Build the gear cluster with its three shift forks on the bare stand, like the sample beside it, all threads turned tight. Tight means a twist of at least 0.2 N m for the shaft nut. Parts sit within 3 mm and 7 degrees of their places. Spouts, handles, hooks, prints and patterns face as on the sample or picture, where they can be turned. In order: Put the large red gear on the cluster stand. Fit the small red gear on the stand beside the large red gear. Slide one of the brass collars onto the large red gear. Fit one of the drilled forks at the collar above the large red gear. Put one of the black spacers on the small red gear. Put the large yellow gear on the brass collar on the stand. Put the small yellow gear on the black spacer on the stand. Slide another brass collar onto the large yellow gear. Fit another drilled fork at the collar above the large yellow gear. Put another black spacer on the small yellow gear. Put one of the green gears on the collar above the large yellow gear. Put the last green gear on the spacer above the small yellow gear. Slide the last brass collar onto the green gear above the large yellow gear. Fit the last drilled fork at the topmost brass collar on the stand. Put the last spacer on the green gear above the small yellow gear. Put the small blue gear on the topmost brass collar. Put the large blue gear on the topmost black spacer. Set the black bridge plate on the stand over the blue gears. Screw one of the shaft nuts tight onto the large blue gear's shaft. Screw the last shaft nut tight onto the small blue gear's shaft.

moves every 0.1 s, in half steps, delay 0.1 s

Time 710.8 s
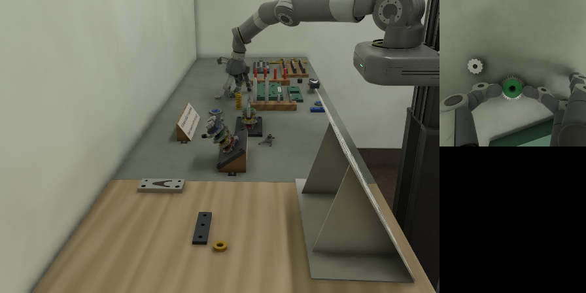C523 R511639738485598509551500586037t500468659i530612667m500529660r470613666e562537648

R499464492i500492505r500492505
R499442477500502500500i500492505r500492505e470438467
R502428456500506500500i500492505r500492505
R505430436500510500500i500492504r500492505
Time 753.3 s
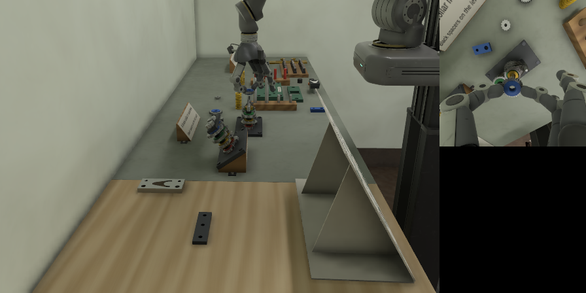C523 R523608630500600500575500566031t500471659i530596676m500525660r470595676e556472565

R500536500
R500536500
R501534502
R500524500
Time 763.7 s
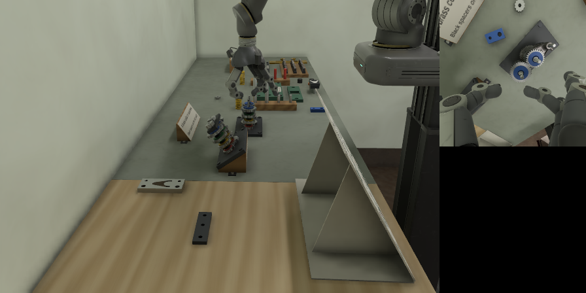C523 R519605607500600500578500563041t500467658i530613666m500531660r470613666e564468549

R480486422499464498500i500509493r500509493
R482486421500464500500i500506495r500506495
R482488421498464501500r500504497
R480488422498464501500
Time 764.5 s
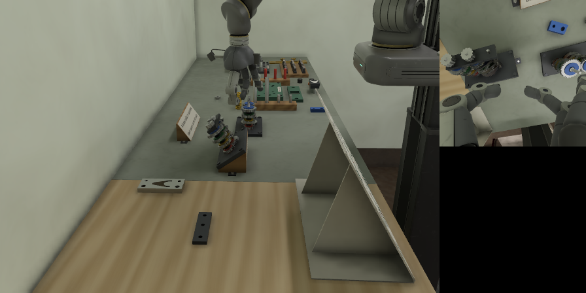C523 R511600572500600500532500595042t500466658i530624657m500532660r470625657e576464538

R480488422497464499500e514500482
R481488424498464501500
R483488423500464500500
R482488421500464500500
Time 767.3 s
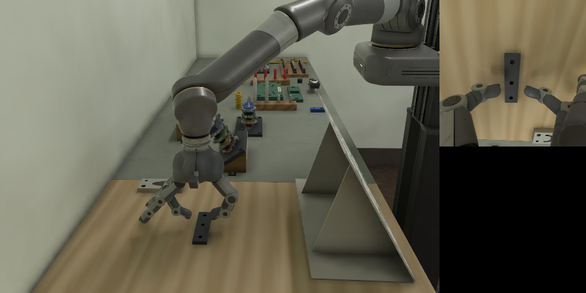C523 R483636461500600501400500509042t500466658i530624657m500532660r470625657e559528510

R499504498498500501500
hold
hold
hold
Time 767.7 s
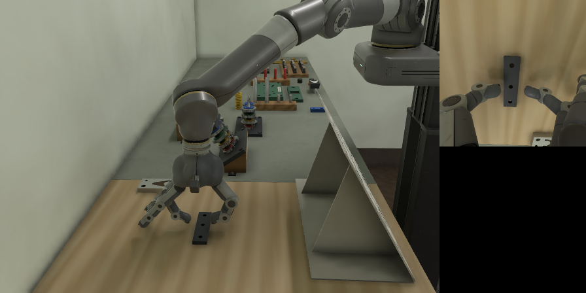C523 R483637461500600500400500508042t500466658i530624657m500532660r470625657e559528511

R500508500t500506500m500495500
R502518499
R502518499m500495500
R500510500t500504500m500495500
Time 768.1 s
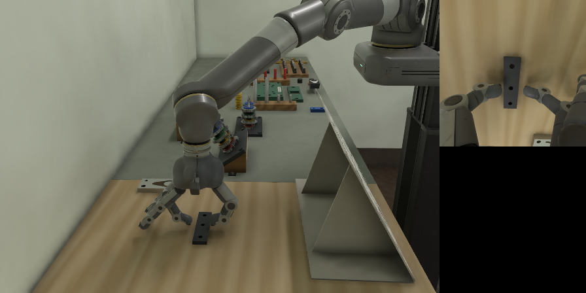C523 R484639460500600500400500508034t500470658i530624657m500528660r470625657e559530511

Rm500495500
Rt500503500m500495500
Rt500498500m500495500
Rm500495500
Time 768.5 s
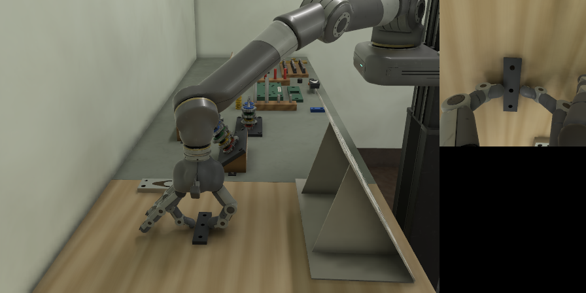C523 R484640460500600500400500508026t500473658i530624657m500522660r470625657e559531511

Rm500495500
Rt500501500m500499500
Rt500505498i500498502m500495497r500499501
Rt500511496i500493506m500488493r500495504
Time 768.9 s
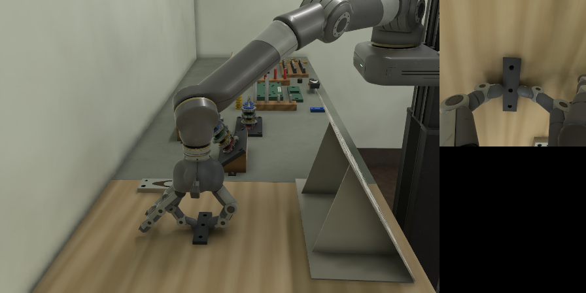C523 R483640460500600500400500508024t500471658i530624657m500519660r470625657e559531511

R501496502t500515494m500481489r500492507
R501492502t500515493i500492506m500479488r500492507
R501478502t500516493i500492506m500478488r500492506
R503460507t500516492i500492506r500492506
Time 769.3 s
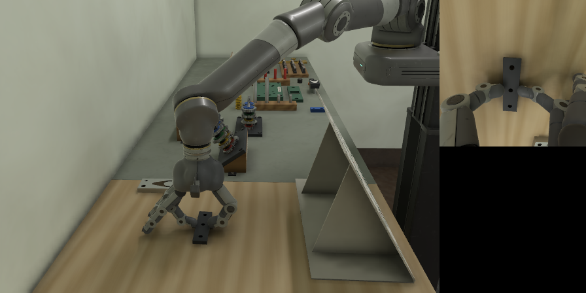C523 R484639461500600500400500508023t500472659i530616664m500519660r470617664e559529511

R506440526i500492505r500492505
R510426548i500492505r500492505
R517426571i500492505r500493504
R521438586i500492505m500477487r500493504
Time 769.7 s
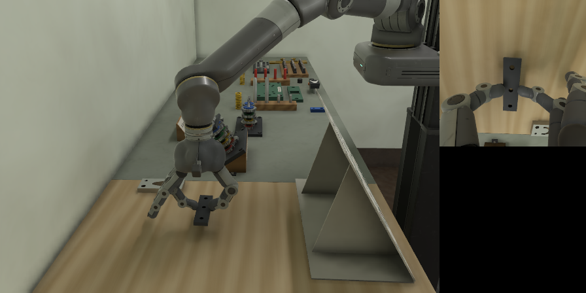C523 R485626468499600500400499508023t500473659i530607670m500519661r470607670e562507513

R521446593i500492505r500493504
R520446595
R520446595i500497501r500496502e519422538
R520446595e522428539
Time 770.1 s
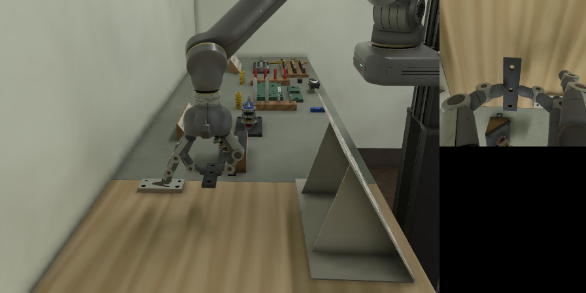C523 R490614488499600499400499508023t500473660i530599675m500519661r470600674e566487521

R522446594e519432542
R520446595i500497501r500498501
R520446595
R519446593
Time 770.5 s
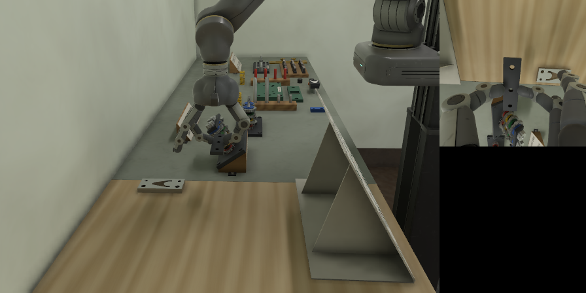C523 R495603509499600499400499508023t500473660i530596676m500519661r470598675e571471532

R520448595501502497500
R521452597
R520460602
R520466602
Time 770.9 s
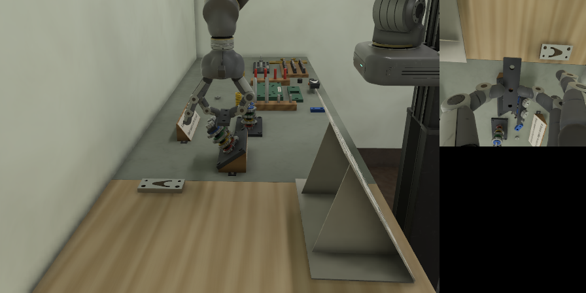C523 R500592530500600499400500509023t500473660i530595676m500519661r470597676e577460544

R521476603
R522486605
R525496606
R524504605e505488535
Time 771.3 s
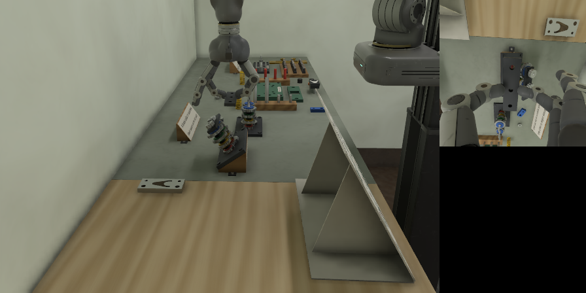C523 R505588553500600499400500509023t500473660i530595676m500519661r470597676e580454555

R524512605
R523516603
R524518605
R524518605
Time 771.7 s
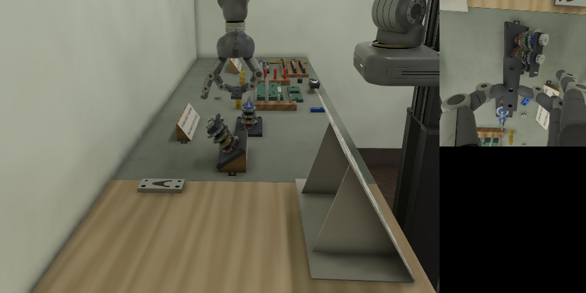C523 R510591576500600500400500509023t500473660i530595676m500519661r470597676e579453563

R523518603
R524518605
R524518605
R524518605
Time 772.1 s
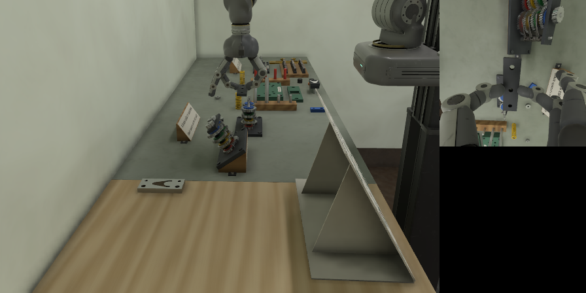C523 R515596599500600499400500509023t500473660i530595676m500519661r470597676e576454574

R525518602
R523518598
R520524584
R515530565e474520532
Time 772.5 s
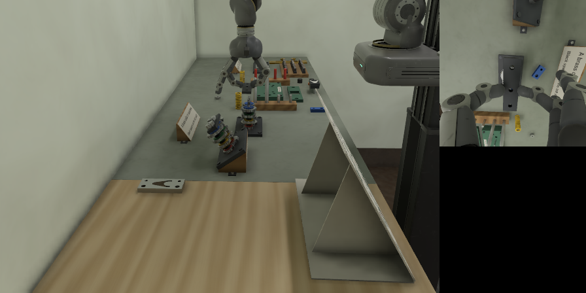C523 R521600621500600499400500509023t500473660i530595676m500519661r470597676e572457585

R508528538
R503524514
hold
R500502500
